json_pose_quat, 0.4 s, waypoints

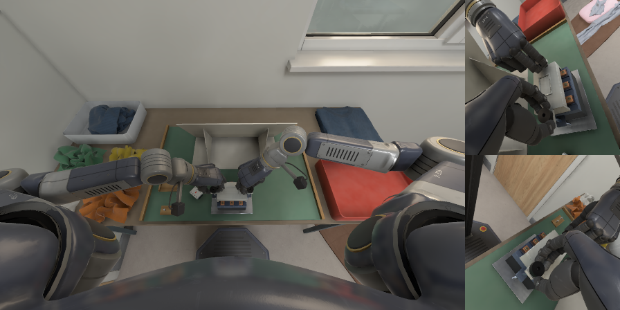R 297 -62 936, 1 -1 -100, -36 93 -1, 15, tips 12 32 123, 24 65 125, 6 60 124, -10 41 63, -21 40 57. L 290 69 936, 0 1 -100, -29 96 1, 18, tips 19 -30 124, 24 -64 126, 6 -64 125, -10 -40 62, -21 -40 56. Base. Head 0 58. Camera 103 0 1473, 53 0 -85, 0 -100 0
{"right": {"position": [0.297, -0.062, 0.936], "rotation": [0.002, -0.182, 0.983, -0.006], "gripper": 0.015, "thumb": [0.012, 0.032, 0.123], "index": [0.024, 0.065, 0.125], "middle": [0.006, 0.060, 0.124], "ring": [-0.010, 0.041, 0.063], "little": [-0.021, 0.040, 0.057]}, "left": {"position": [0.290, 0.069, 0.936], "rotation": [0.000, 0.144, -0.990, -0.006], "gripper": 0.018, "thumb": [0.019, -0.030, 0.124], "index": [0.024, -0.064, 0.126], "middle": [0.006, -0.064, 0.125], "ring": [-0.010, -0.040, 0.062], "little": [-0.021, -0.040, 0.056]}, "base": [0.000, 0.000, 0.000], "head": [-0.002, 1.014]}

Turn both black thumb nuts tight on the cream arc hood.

{"right": {"position": [0.294, -0.063, 0.936], "rotation": [0.000, 0.164, 0.986, -0.003], "gripper": 0.000, "thumb": [0.019, 0.041, 0.121], "index": [0.023, 0.059, 0.123], "middle": [0.006, 0.057, 0.123], "ring": [-0.010, 0.041, 0.059], "little": [-0.020, 0.041, 0.055]}, "left": {"position": [0.291, 0.069, 0.937], "rotation": [0.001, -0.201, -0.980, -0.005], "gripper": 0.003, "thumb": [0.013, -0.039, 0.121], "index": [0.023, -0.056, 0.124], "middle": [0.006, -0.059, 0.123], "ring": [-0.010, -0.041, 0.057], "little": [-0.021, -0.041, 0.053]}}
